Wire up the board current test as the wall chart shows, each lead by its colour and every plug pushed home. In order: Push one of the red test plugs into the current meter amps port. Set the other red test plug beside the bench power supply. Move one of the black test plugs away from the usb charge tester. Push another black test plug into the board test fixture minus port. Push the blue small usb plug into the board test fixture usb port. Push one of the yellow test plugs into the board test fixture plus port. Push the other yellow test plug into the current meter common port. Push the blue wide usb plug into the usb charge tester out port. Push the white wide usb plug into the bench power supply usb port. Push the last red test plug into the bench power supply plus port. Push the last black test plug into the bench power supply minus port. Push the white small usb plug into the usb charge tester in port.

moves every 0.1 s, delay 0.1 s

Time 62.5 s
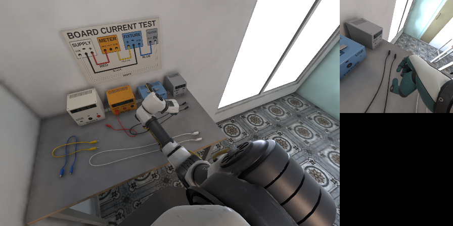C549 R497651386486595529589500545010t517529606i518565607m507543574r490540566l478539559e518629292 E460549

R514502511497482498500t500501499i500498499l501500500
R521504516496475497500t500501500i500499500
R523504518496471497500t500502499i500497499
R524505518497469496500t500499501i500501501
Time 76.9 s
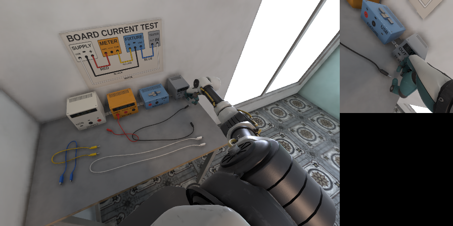C549 R532665415500600500434500575011t517528606i517566608m506543574r490540566l478540559e558603320 E460549

R484509484500503500500
R490508490
R495507495500501500500
R496508497
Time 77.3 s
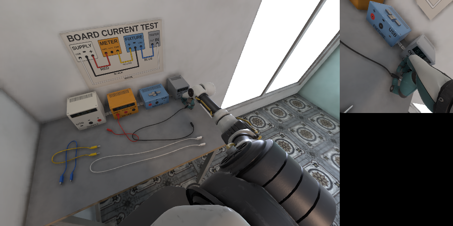C549 R526669410500600500437500578011t517528606i517566608m506543574r490540566l478540559e559609315 E460549

R498508497
R499506498
R500503498
hold
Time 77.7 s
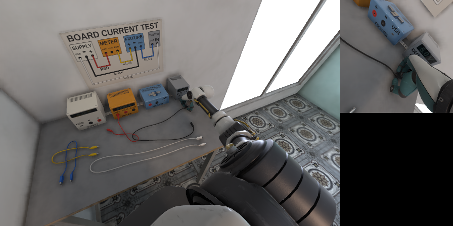C549 R525673409500600500437500578011t517528606i517565607m506543574r490540566l478540559e557610314 E460549

Ri500501500
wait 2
Ri500501501
R499499499
R499499500
hold
Ri499501501
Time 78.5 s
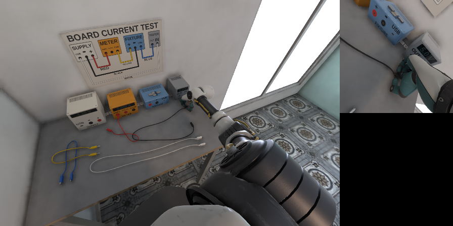C549 R525673410500600500437500578011t517528606i518566607m506543574r490540566l478540559e556610314 E460549

R500499499
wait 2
Rt500505500i500496501
hold
Ri501495500
Ri501495500
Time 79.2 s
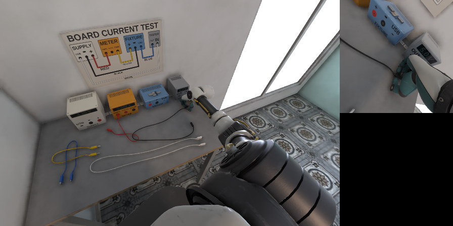C549 R525673410500600500437500578007t517532606i518563608m506543574r490540566l478540559e556610314 E460549

Rt500501500i501495500
Rt500497500i500496500
Rt500496500
Rt500502499i500498499m500500499
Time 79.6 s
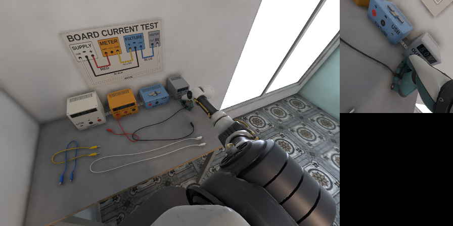C549 R525673410500600500437500578003t517533606i519558607m506543574r490540566l478540559e556610314 E460549

Rt501508497i501494497m500500497r500500497l501500498
Rt501511495i502492495
Rt501509496i501493496m500500497l501501497
Rt501509496i502492496m500500497r500500497
